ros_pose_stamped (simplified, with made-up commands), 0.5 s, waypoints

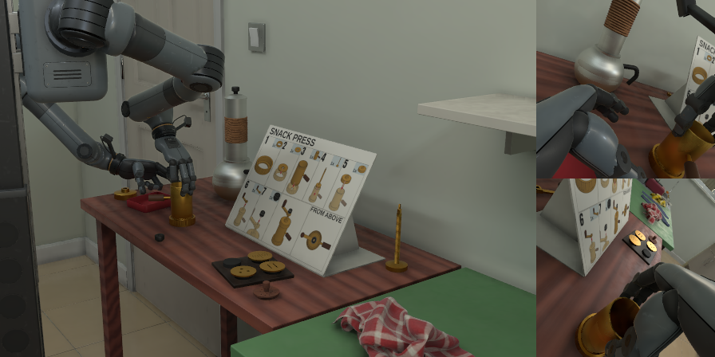R 321 91 101, 0 0 -100, 24 -97 0, 54, tips 17 11 123, 27 82 125, 6 82 125, -13 40 66. L 281 209 73, 30 -83 -47, -94 -34 0, 90, tips 17 7 124, 28 -99 125, 6 -100 125, -13 -40 66. Base. Camera -4 -1684 616, 29 92 -27, 95 -30 0
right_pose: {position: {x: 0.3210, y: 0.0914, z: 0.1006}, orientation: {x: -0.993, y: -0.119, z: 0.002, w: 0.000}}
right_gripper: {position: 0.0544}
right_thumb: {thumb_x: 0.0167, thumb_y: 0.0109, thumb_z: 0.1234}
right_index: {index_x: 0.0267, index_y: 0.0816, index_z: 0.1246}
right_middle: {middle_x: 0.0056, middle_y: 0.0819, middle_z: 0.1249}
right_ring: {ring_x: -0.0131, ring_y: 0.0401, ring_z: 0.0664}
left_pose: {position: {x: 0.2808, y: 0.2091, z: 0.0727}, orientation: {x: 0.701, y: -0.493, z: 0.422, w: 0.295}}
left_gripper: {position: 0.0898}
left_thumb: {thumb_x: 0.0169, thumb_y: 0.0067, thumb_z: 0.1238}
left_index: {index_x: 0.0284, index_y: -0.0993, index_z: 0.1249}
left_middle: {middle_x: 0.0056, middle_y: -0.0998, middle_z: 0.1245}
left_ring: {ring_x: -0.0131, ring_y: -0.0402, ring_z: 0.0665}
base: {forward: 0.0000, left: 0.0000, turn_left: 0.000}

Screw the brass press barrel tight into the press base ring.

right_pose: {position: {x: 0.3207, y: 0.0921, z: 0.0985}, orientation: {x: -1.000, y: -0.009, z: 0.002, w: 0.000}}
right_gripper: {position: 0.0347}
right_thumb: {thumb_x: 0.0194, thumb_y: 0.0435, thumb_z: 0.1164}
right_index: {index_x: 0.0256, index_y: 0.0656, index_z: 0.1222}
right_middle: {middle_x: 0.0056, middle_y: 0.0652, middle_z: 0.1210}
right_ring: {ring_x: -0.0131, ring_y: 0.0401, ring_z: 0.0634}
left_pose: {position: {x: 0.2808, y: 0.2090, z: 0.0727}, orientation: {x: 0.701, y: -0.493, z: 0.422, w: 0.295}}
left_gripper: {position: 0.0897}
left_thumb: {thumb_x: 0.0170, thumb_y: 0.0068, thumb_z: 0.1240}
left_index: {index_x: 0.0282, index_y: -0.0994, index_z: 0.1249}
left_middle: {middle_x: 0.0056, middle_y: -0.0996, middle_z: 0.1243}
left_ring: {ring_x: -0.0130, ring_y: -0.0402, ring_z: 0.0658}
